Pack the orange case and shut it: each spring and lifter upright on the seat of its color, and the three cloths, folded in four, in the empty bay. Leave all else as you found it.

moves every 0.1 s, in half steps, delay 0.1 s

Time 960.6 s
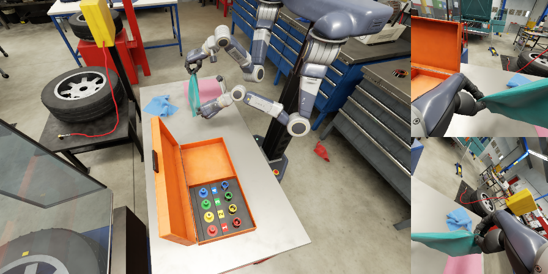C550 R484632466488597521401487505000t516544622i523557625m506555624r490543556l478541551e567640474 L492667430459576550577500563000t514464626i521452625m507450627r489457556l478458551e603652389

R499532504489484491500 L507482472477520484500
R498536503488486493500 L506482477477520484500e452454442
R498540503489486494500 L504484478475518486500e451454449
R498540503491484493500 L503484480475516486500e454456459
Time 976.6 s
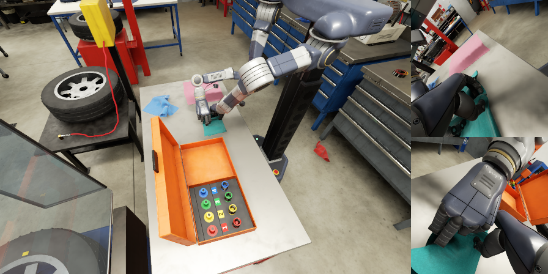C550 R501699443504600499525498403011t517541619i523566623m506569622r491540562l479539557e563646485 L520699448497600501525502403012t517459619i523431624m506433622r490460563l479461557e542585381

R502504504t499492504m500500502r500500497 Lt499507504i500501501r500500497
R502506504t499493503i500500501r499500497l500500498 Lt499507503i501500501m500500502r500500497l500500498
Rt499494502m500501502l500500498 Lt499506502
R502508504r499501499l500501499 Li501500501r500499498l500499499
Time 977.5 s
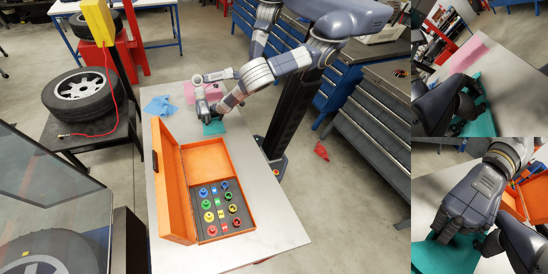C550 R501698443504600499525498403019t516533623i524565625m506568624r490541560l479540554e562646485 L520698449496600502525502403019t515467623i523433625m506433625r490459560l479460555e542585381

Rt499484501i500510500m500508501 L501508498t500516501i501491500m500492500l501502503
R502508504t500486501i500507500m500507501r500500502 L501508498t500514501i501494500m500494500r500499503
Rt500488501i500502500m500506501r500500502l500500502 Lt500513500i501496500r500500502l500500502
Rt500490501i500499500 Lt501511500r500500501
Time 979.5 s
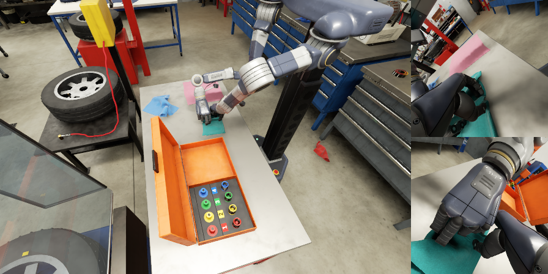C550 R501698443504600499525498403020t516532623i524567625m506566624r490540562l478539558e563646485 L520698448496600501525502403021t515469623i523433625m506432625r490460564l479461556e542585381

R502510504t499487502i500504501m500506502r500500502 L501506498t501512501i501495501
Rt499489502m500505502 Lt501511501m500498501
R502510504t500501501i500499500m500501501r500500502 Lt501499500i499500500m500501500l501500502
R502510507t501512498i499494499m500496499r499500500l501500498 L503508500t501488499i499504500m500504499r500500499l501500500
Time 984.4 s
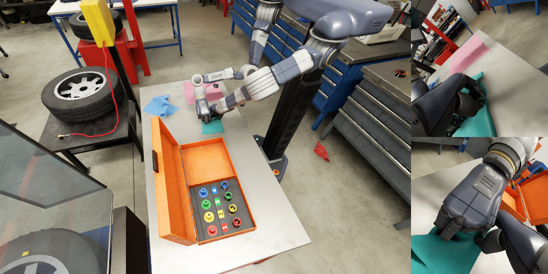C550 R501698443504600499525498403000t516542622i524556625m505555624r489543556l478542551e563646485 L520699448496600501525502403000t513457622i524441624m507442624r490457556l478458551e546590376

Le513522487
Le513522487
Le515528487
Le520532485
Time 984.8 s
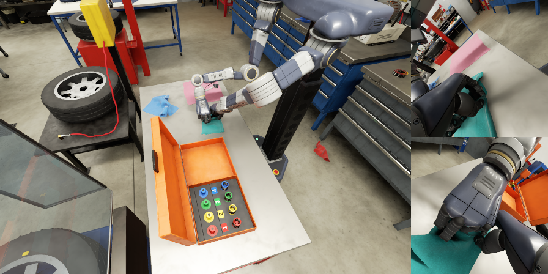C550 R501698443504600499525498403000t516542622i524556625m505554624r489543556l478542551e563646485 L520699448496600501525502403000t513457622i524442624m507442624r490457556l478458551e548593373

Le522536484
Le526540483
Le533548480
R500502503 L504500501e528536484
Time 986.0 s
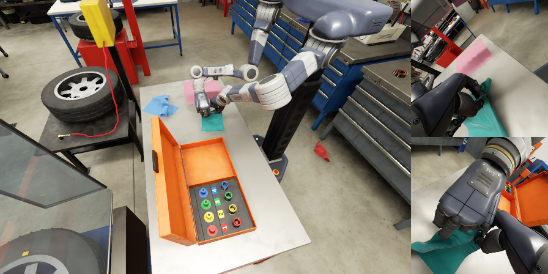C550 R500685443505600502525500403000t516543623i524556625m505554624r489543556l478542551e561644482 L519684448495600499525500403000t513457622i524442624m507442624r490457556l478458551e553588366

R487444497i497486495 L494446501
R488444499e479476478 L494448501
R488444499t502522489 L494448501t505478490
R487444497t502523489i497486494m501489495 L494446501
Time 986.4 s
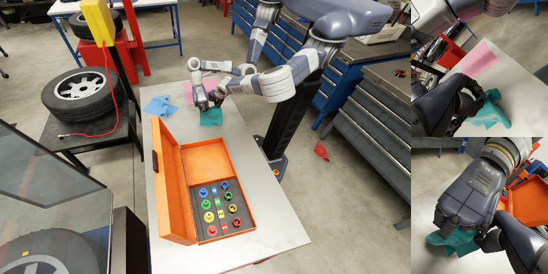C550 R498673443505600502524500403000t516543623i524556625m505554624r489543556l478542551e557640479 L517673447495600498525499403000t513457622i523442624m507442624r490457556l478458551e554580365

R486446499 L494446501e512488491
R488450499 L494452501e511488493
R490454500i497486494m498489494 L496458502m498512494e508486493
R490462500 L499464502
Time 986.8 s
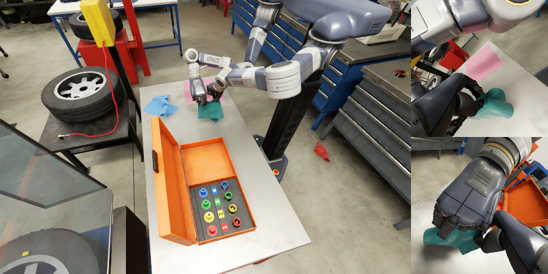C550 R496662442506600502525500403000t517543623i524556625m508554624r489543556l478542551e553637475 L515662447495600498525499403000t513457622i523442624m507442625r490457556l478458551e557575363

R493472499 L500474503
R496484502 L502484504
R496490502
hold
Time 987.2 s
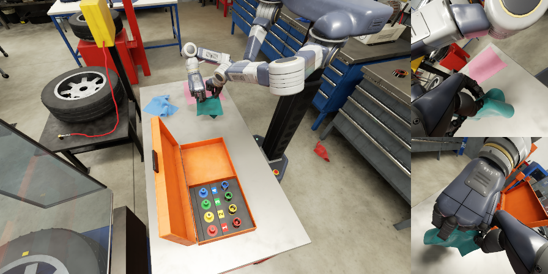C550 R494656442506600502525500403000t517543623i524556625m505553624r489543556l478542551e551633474 L514656447495600498525499403000t512457622i522442624m506442625r490457556l478458551e558572362

hold
hold
hold
hold
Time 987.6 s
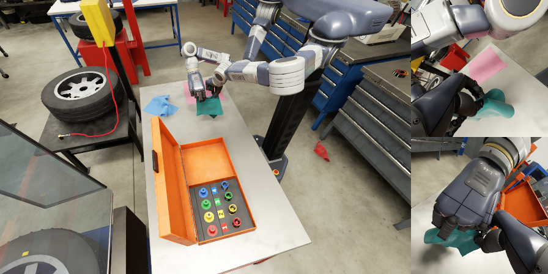C550 R494656442506600502525501403000t517543623i524556625m505553624r489543556l478542551e551633474 L514655447495600498525499403000t512457622i522442624m506442625r490457556l478458551e558572362

R499498502
hold
hold
hold
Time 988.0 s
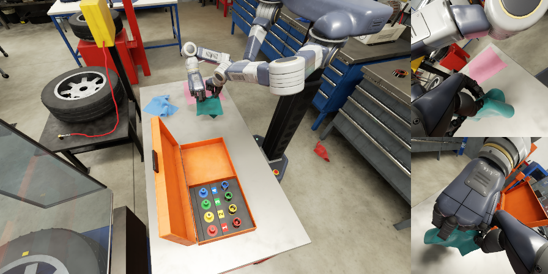C550 R494656442506600502525500403000t517543623i524556625m505553624r489543556l478542551e551633474 L514655447495600498525499403000t512457622i522442624m506442625r490457556l478458551e558572362

R498500503501504496500 L504500501501504498500
R499504504502508491500 L504498501501506496500
R499506507501512486500 L503496500502508494500
R498508509503514480500 L503496500503512492500
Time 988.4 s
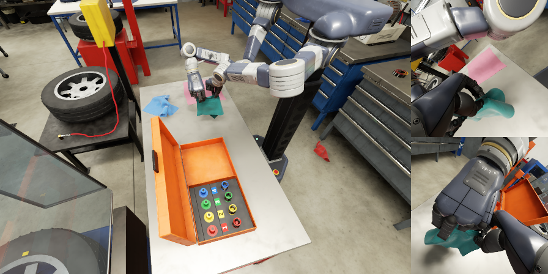C550 R495657442510599503521500402000t517543623i524556625m505553624r489543556l478542551e550633474 L514655446497600498522499402000t512457622i522442624m506442625r490457556l478458551e558574362

R499510512503514477500 L503496500502512491500
R500510510502516478500 L503496500502512491500
R501510511502516478500 L503496500503514492500
R501510511502516478500 L503494500503514492500
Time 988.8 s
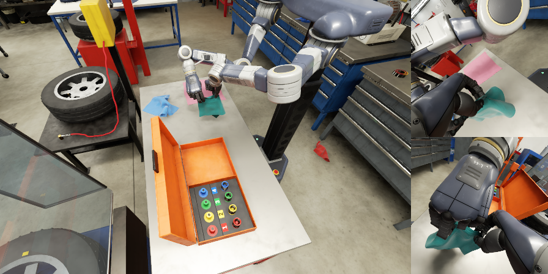C550 R495659444527596502510500400000t517543623i524556625m505553624r489543556l478542551e548631474 L514654446503600500513500401000t512457622i522442624m506442625r490457556l478458551e558578361

R503512510500516477500 L503494500501512493500
R503512510500516477500 L502494501499512492500
R504510511500514477500 L500494500499512492500
R505510509499514479500 L501494498501512493500
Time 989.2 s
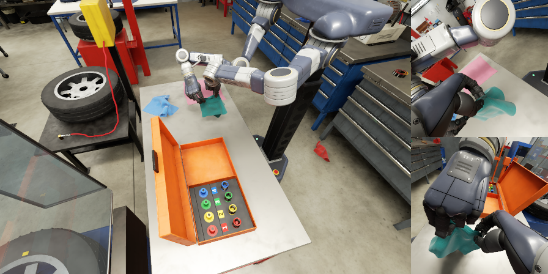C550 R496661445543590499498500400000t517543623i524556625m505553624r489543556l478542551e546631475 L514654445509600500503500400000t512457622i522442624m506442625r490457556l478458551e556581363

R507512508499516479500 L503494500501512493500
R509512507499514479500e494498501 L503494500501512493500
R510510510496514479500e494498501 L503494500499512492500
R511510509496516479500 L503492500499512492500
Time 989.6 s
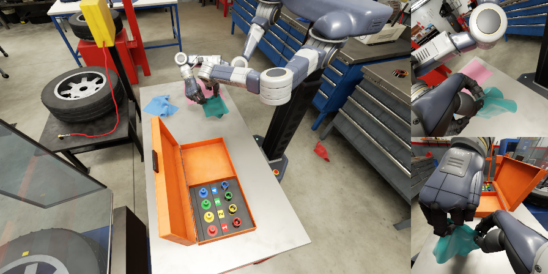C550 R498663447557582492487499401000t517543623i524556625m505553624r489543556l478542551e545631476 L514653445514599500494500400000t513457622i522442624m506442625r490457556l478458551e554583365

R511512509497516478500 L503492500498512493500
R512510507496514479500 L503492500499512494500i499511496
R515510507495516481500 L503492500501512493500
R519512505495520483500 L501494498499512492500m499513494
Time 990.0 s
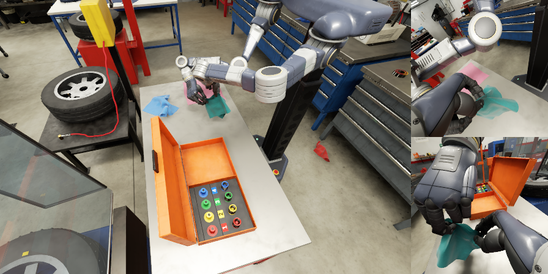C550 R501665448568571482475499403000t517543623i524556625m505553624r489543556l478542551e545632476 L515651444520598497485500401000t513457622i523443624m506442625r490457556l478458551e551584368

R520512503497520488500 L503494500498512493500
R518508504497516490500 L503494500498508496500
R513506503496512492500 L502494501500506497500i498511496
R510504503498508493500 L500494500500504497500t506477489
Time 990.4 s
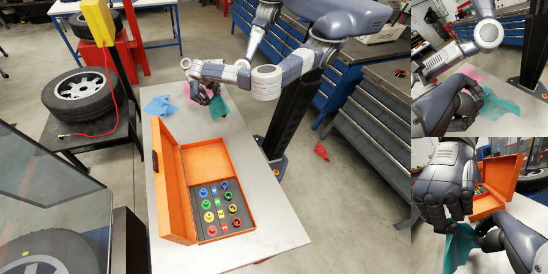C550 R504667448571564471462500407000t517543623i524556625m505553624r489543556l478542551e550635476 L515651444524597495478500402000t513457623i523443624m506442625r490457556l478458551e548584371

R507504501500504497500
R504502501 L502498501500502500500m500513493
hold
hold
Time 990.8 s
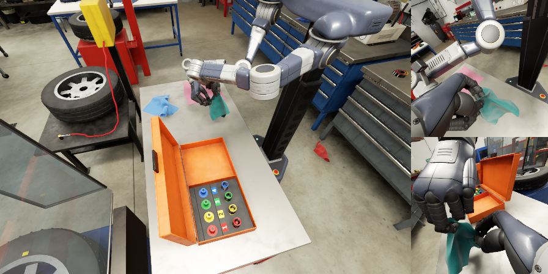C550 R505667448572562468460500409000t517543623i524556625m505553624r489543556l478542551e551635476 L515651444526597494476501403000t513457623i523443624m506442625r490457556l478458551e548584373

L503496500
hold
hold
hold
hold
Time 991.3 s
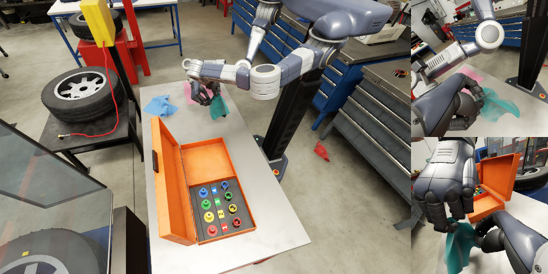C550 R505667448572562468460500409000t517543623i524556625m505553624r489543556l478542551e551635476 L515651444525597494476501403000t513457623i523443624m507442625r490457556l478458551e548584373

hold
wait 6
Rt501514494i498493497m500496497r500499502l500499501
Rt499493500i499508500m501511500r500499504l501499504
Rt498477501i500519500m501521501r501496507l501498507
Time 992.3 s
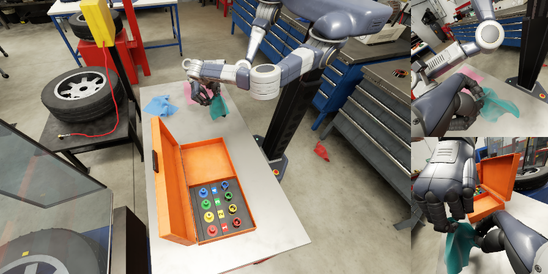C550 R505667448572562468460500409000t517543623i524556625m505553624r490543556l478542551e551635476 L515651444525597494476501403000t513457623i523443624m507442625r490457556l478458551e548584373

Rt498472502i500520500m501523501r500498505l501499504
Rm500515501r500499503
Rt500491500i500505500m500506500r500500502l500500502
Rt500498500r500500502
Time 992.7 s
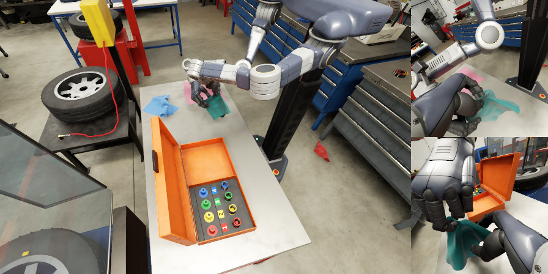C550 R505667448572562468460500408042t515519624i524576625m506576625r490540562l478540557e551635476 L515650444525597494476501403000t513457623i523443625m507442625r490457556l478458551e548584373

Rr500500502
Rm500499500r500500502
Rr500500502l501500501
hold
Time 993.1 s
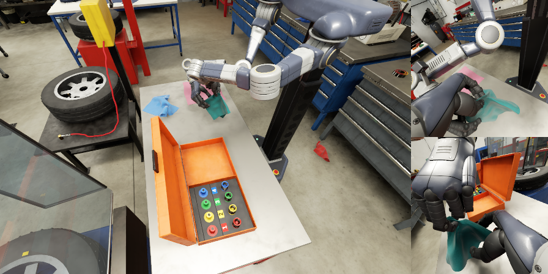C550 R505667448572562468460500408045t515517624i524576625m506577625r490540564l478540559e551635476 L515650444525597494476501403000t513457623i523443625m507442625r490457556l478458551e548584372

hold
Rl500499500
hold
hold
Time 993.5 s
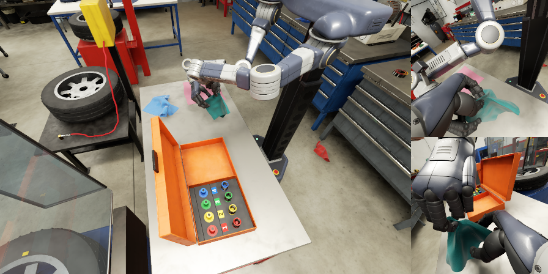C550 R505667448572562468460500408044t515517624i524576625m506576625r490540566l479539559e551635476 L515650444525597494476501403000t513457623i523443625m507442625r490457556l478458551e548584372

hold
hold
R508504496
R513510490
R516512490
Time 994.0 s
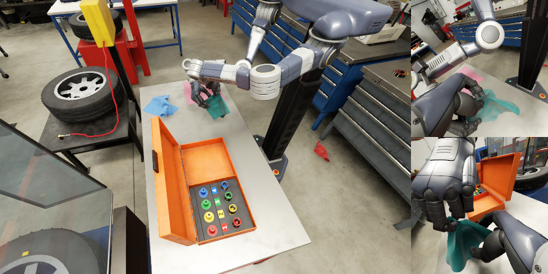C550 R505667447572562468460500408044t515517624i524576625m506576625r490540566l479539559e552636476 L515650444525597494476501403000t513457623i523443625m507442625r490457556l478458551e548584373

R516512490t500504500i500496500m500496500
R512510494i500498500m500498500
R507504498t501513498i499494499m500494499r500500498l500501498
Rt500502500i500499500m500499500r500501500l501500500
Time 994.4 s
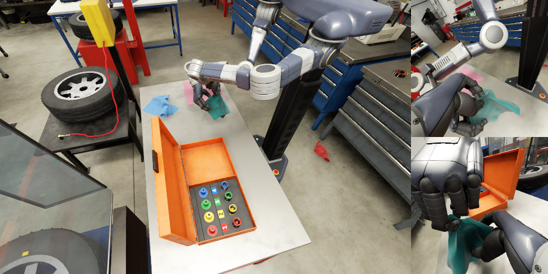C550 R508670445572562468460500408039t515519624i524574625m506574625r490540566l479539559e555637476 L515650444525597494476501403000t513457623i523443625m507442625r490457556l478458551e548584373

Rt501511498i500494499m500494499r500500498l501500499
Rt499499501i501499501m500498501r500500501l500500501
Rt499501501i500497501m500496501l500500501
Rt499500501i500497501m500497501
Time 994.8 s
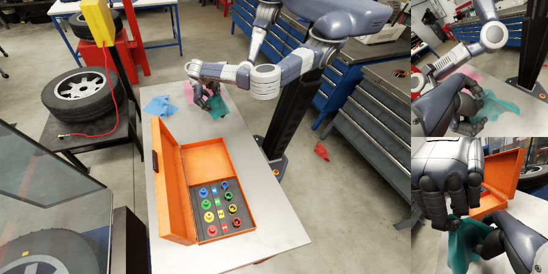C550 R508670445572562468460500408026t516528623i524569625m506569624r490540565l479539559e555637476 L515650444525597494476501403000t513457623i523443625m507442625r490457556l478458551e548584373

Rt500503500i500494500m500495500
Rt500505500i500493500m500495500
Rt500504500i500494500m500495500
Rt500503500i500494500m500495500
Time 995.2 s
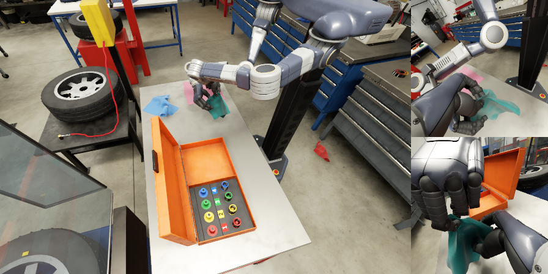C550 R508670445572562468460500408021t515529624i524564626m506564625r490540566l479539560e555637476 L515650444525597494476501403000t513457623i523443625m507442625r490457556l478458551e548584373

Rt500504500i500493500m500495500
Rt500504500i500494500m500495500
Rt500504500i500493500m500495500
Rt500504500i500493499m500494500
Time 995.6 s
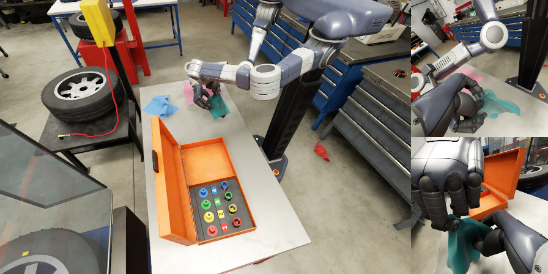C550 R508670445572562468460500408009t515533624i524557626m506559626r490540566l479539560e555637476 L515650444525597494476501403000t513457623i523443625m507442625r490457556l478458551e548584373

Rt500504500i500493499m500494500
Rt500505500i500493499m500494500
Rt500506500m500494500
Rt500505499i499496499m500495499
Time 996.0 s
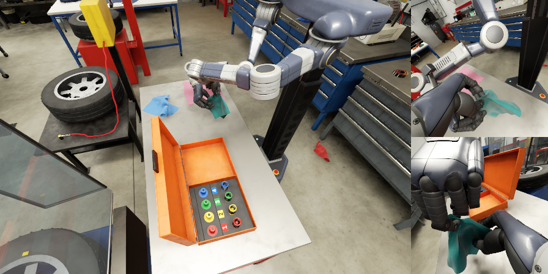C550 R508670445572562468460500408002t515535625i525551626m506553626r490540566l479539560e555637476 L515650444525597494476501403000t513457623i523443625m507442625r490457556l478458551e548584373

Rt501517495i497492497m499491496r500500499l500500499
Rt502528489i495488495m498486492r500500497l501500497
Rt503535485i494484493m498483490
Rr500500497
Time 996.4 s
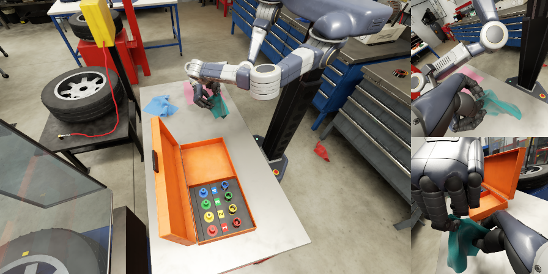C550 R508670445572562468460500408000t516535626i525549625m507551627r490540565l479539559e555637476 L515650444525597494476501403000t513457623i523443625m507442625r490457556l478458551e548584373

Rr500500497l501500497
Ri495483492
Rr500500497
Rr500500497l500500498
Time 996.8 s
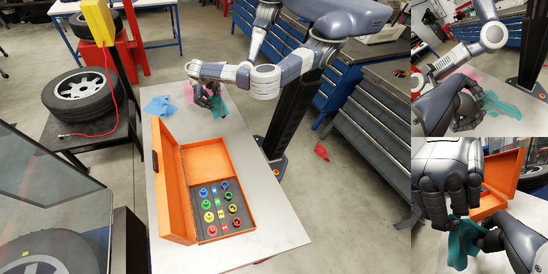C550 R508670445572562468460500408000t515535626i523550626m507551627r490540561l479539555e555637476 L515650444525597494476501403000t513457623i523443625m507442625r490457556l478458551e548584373

Ri493484493l500500498
Ri493485493r500501497l500501498
hold
Rl500501499
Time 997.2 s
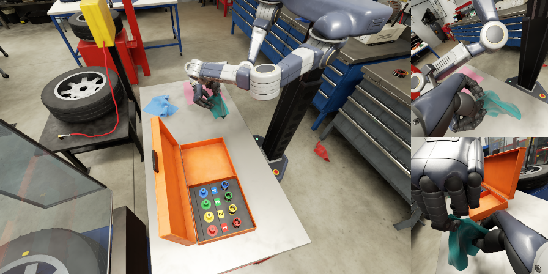C550 R508670445572562468460500408000t516535626i526549625m507551627r491540558l479539553e555637476 L515650444525597494476501403000t513457623i523443625m507442625r490457556l478458551e548584373

Rr499501499l500501499
hold
Rr499501499l500501499
Rr500502499
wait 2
R499498502502496504500 L502500501499496502500
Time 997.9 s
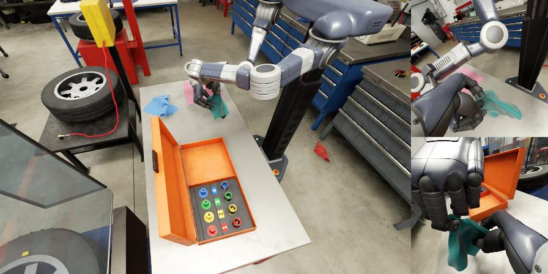C550 R508670445572562468460500408000t515536626i525550626m507551627r490543556l478541551e555637476 L515650444525597494476501403000t513457623i523443625m507442625r490457556l478458551e548584373

R494496501504492508500 L501500498499492504500
R490492500505486514500 L502498497501490506500
R488490499505482517500 L502498497501488508500
R488490499506482518500 L501500496501486508500
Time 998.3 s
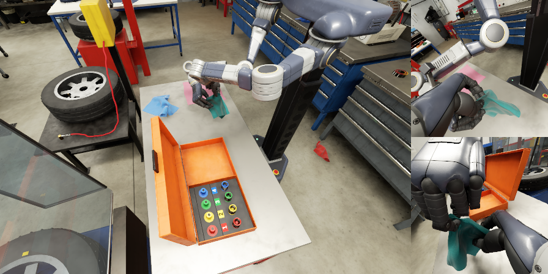C550 R506670445570567474466500406000t515536626i525550626m507551627r490543556l478541551e553636476 L515650443523597495481500402000t513457623i523443625m507442625r490457556l478458551e549584370

R490490497505482519500 L501500496501486508500
R489490494504482518500 L501500498501488508500
R488488493504482518500 L501500498501486508500
R487486490502482520500 L502500497501486508500
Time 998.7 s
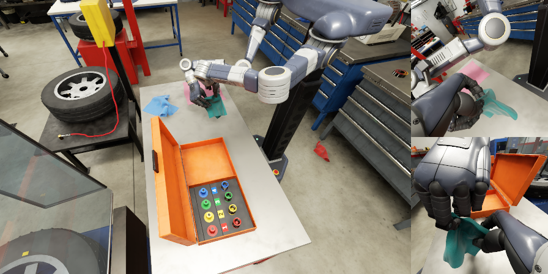C550 R503668444563577486479500402000t515536626i525550626m507551627r490543556l478541551e550634476 L514651442517598498490500400000t513457623i523443625m507442625r490457556l478458551e553582366

R490488490502482520500 L502498497501486508500
R490488490502484520500 L501500496498486509500
R491488488501484518500e490484490 L502500497498488509500
R491486488501482518500 L502500497499488507500
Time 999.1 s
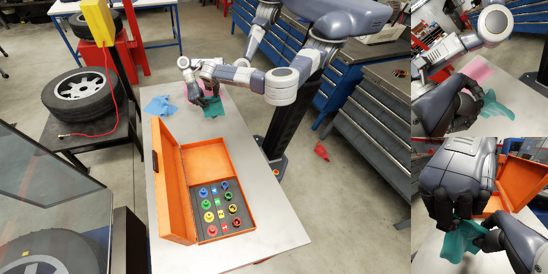C550 R500666442552585496492500400000t515536626i525550626m507551627r490543556l478541551e548632475 L514651441511599500501500400000t513457623i523443625m507442625r490457556l478458551e557581362

R493486487500482520500 L502500497499486507500
R493486487498482519500 L501500498500486510500
R495486486498482519500 L501500498500486510500
R495484486498482519500 L502500497499486507500
